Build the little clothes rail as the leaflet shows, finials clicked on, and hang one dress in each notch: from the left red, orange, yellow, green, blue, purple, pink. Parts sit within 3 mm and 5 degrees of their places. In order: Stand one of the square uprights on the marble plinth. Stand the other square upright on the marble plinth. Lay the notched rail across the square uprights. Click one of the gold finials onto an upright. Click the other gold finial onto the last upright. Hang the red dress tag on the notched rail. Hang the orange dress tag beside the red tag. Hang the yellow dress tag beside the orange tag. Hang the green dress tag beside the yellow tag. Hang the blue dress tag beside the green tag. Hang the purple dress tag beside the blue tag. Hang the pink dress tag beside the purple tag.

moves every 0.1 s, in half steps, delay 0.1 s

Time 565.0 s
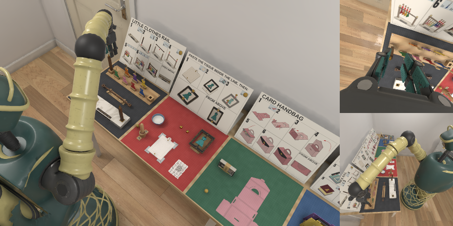C555 R423779561500600500576500435036e432676449

hold
hold
hold
hold
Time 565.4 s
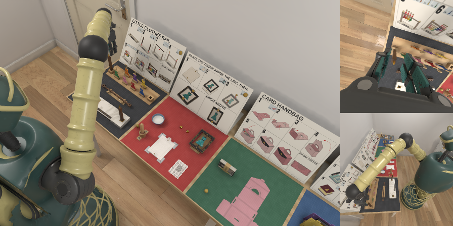C555 R423779562500600501576500435036e433677450

hold
hold
hold
R497520500
R497542500
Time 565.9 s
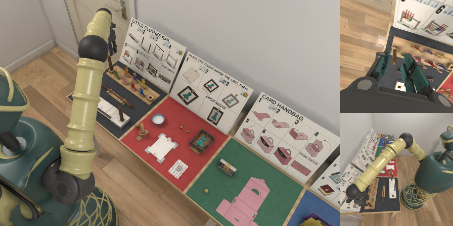C555 R423780562500600501576501435036e433678450

R497558500
R498558499
R498544499
R500528500
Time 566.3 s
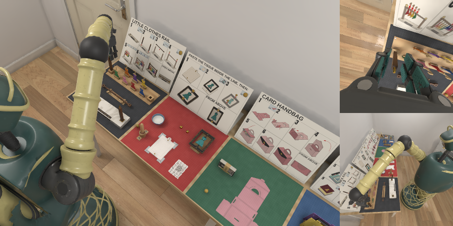C555 R422791562500600500576500435036e433682454

R500514500
hold
hold
R498498499500500500464
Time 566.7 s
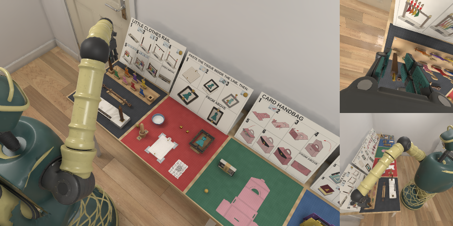C555 R422794562500600501576500435036e433683454

hold
hold
hold
hold
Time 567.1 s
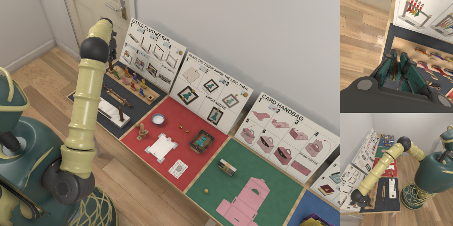C555 R422794562500600500576500435013e433683454

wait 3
R500478500
R500458497
R496442489e506472479
R492442475e505462471
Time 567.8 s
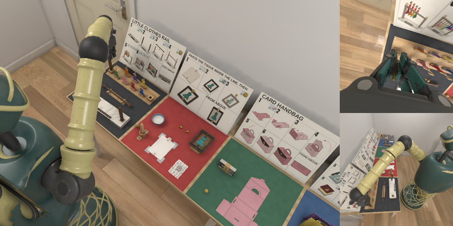C555 R422786561500600501576500435013e433679451

R484462446499498502500
R475488416
R473500403500498500500
R471502402
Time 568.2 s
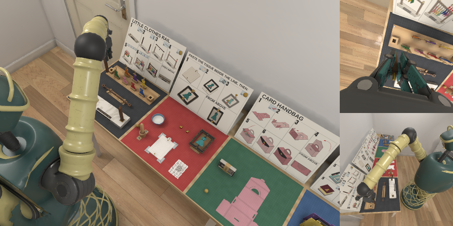C555 R416781543500600501577501436013e432665440

R470504404497498500500
R470504404e494450447
R471504402497498500500e494454447
R471504402498498499500e490456446
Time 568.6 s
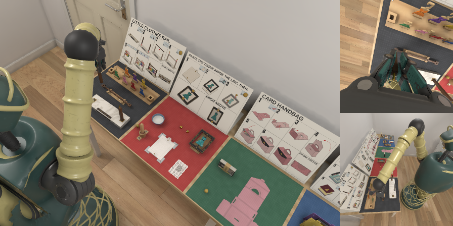C555 R410782524500600501577501437013e430654428

R470504404e489460447
R472506411499498502500e488464452
R480514430e489476468
R485522452e493490487
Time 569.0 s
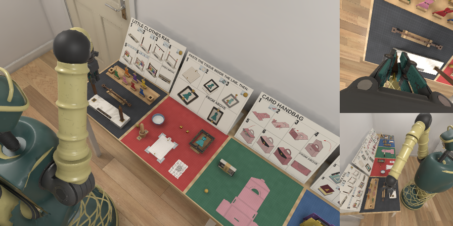C555 R404784505500600501578501438013e426646418

R492524475
R496520492498498499500
R498510499
R500502500500500500500
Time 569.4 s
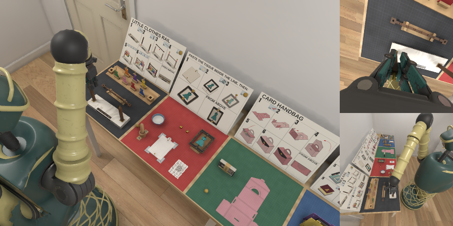C555 R403788502500600500579500439013e425646418

hold
hold
hold
hold
R500500500
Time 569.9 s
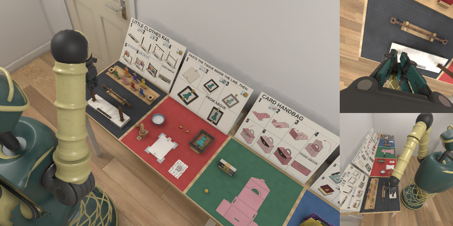C555 R403788502500600500579500438013e425646418

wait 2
R498502499
R497504497
R497504497
R498506499
R500512500
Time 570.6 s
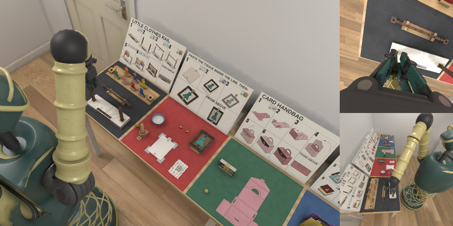C555 R403790502500600501579500438013e425646419

R500516500
R500518500
R500516500
R500510500
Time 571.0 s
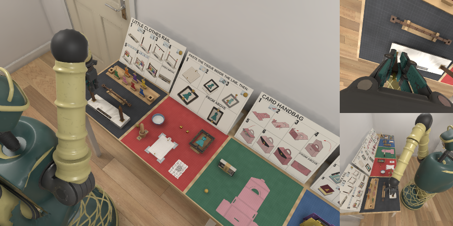C555 R403793502500600500579500438013e424648421

hold
hold
R500500500502502501517
hold
R498500499500500500500
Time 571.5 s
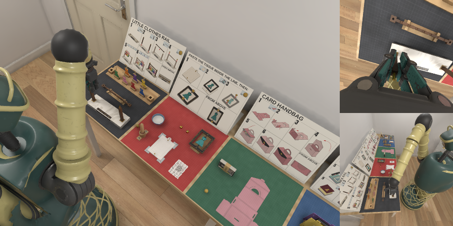C555 R403793502499600501578501438021e425648421

R498500499
hold
hold
R500478500
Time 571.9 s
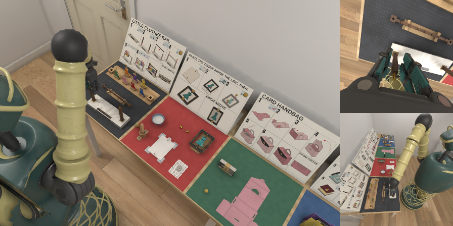C555 R403793502499600501578501438030e424648421

R500452500
R501432498
R504428501500502500497e514476460
R518448507500518500497e505484471
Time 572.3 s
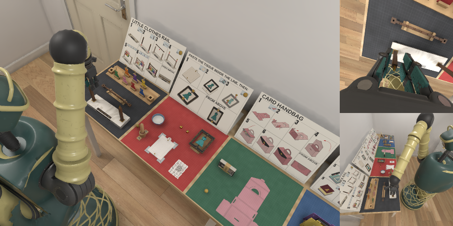C555 R403782501500600501578501438030e426643413

R532474511500536500497e491492485
R544492512500548500500
R551502513500554500500
R551508513500556500500
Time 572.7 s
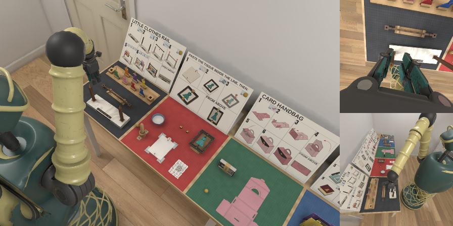C555 R411777504500600501557501418027e423642412

R548510513500558500500e494506513
R546516514500558500500e509510518
R542524511500558500500e495512522
R537532509500558500500e494514523
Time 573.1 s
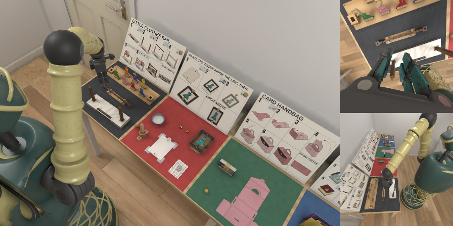C555 R422780506499600501517501401027e423644415

R529534508501556498500e498516524
R525542507501556498500e503520528
R523548506500556500500e502522532
R519550505500556500500e504524534
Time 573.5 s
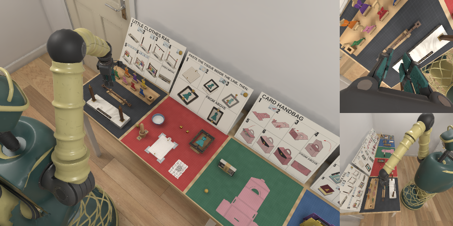C555 R428789508499600500473500404027e423648422

R515552504501556498500e502524532
R513556503501548498500e501526534
R509556502500534500500e512528533
R506554502500518500500e516528531
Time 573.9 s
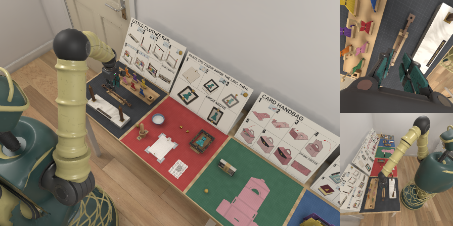C555 R431803509500600500437500423027e425654429

R504550501e509524528
R500538500e502518522
R498524499
R500512500
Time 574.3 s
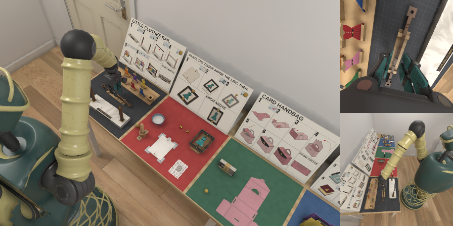C555 R432811509500600500435500424027e426659434

hold
hold
hold
hold
hold
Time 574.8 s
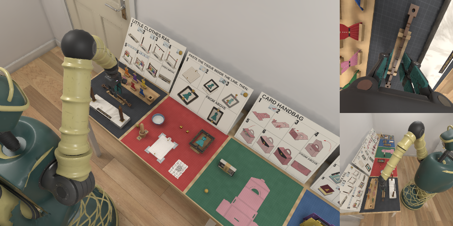C555 R432812509500600500435500424027e426659435

hold
R498514496
R497526495
R497528497499500502500
R498522499
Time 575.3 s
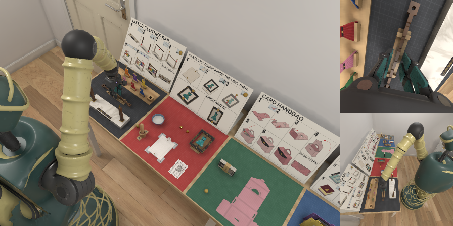C555 R431816509499600500435499424027e427661437

hold
R500502500
R500500500501500498473
hold
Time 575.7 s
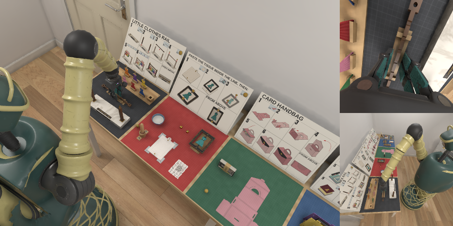C555 R432818509500600500435500424021e427662438

R500500500500500500500
R500498500
hold
hold
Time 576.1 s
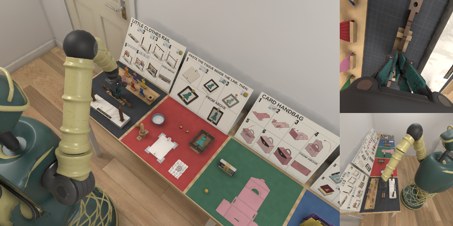C555 R432818509499600500435500424007e427662438

hold
R500476497
R498450493
R492426478500498500500e500454446
R486412466e500442430
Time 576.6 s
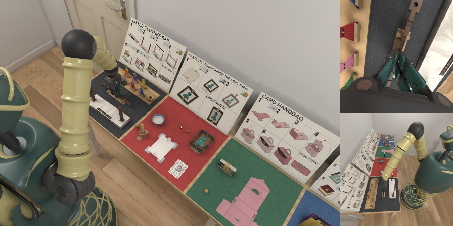C555 R431808506500600500435500424007e426656431

R487402459499498502500e493438420
R485398457499496502500e491440416
R485398457e492444411
R484404453497496500500e492448411
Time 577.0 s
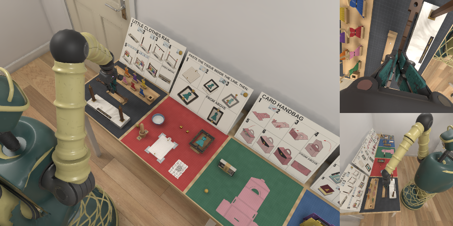C555 R428789499499600501437500422007e423642412

R479428440
R478458431
R479490440
R485516455
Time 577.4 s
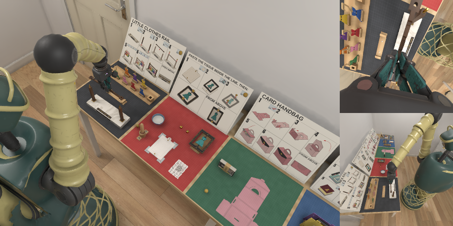C555 R424775485499600501438500421007e420635397

R493528477
R498524493500500500500
R498512499
hold
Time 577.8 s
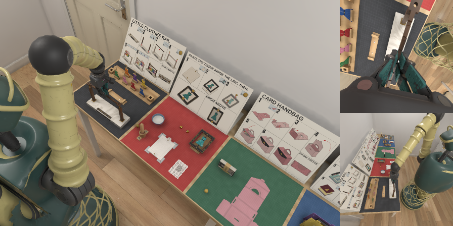C555 R422780481499600500438500421007e419635398

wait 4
R500500500
hold
hold
R502502501
R503504503500498500500
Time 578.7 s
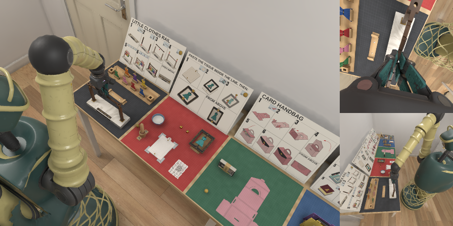C555 R422780481499600500438500421007e419635398

R502508501e511502506
R500510500
R500512500
R500516500
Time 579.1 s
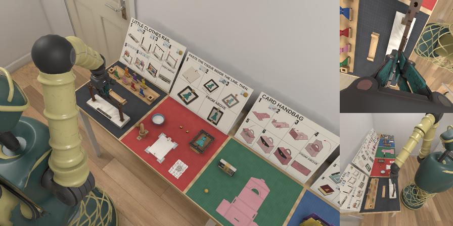C555 R423783481499600500439500421007e420636400

R500518500
R500516500
R498510499
hold
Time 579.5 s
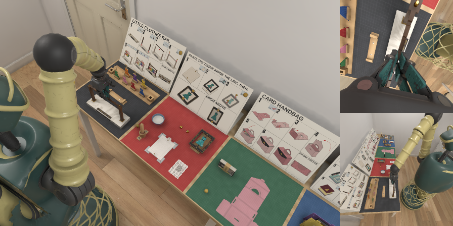C555 R423786481499600500439500421007e420637402

hold
hold
R500500500500500500523
hold
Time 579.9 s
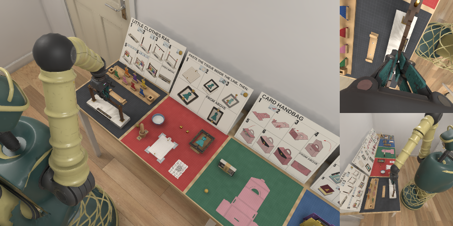C555 R422786481499600500439500421011e420637402

hold
hold
R500500500
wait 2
R500476500500500500506
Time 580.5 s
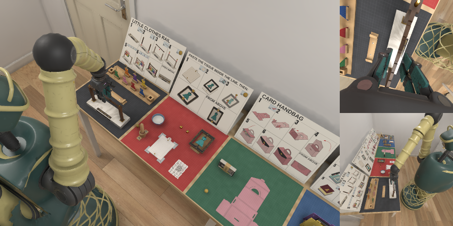C555 R422786481499600500439500421031e420637402

R503452497
R522440479e517478444
R544446461e533476434
R565470445500498500500e541480436
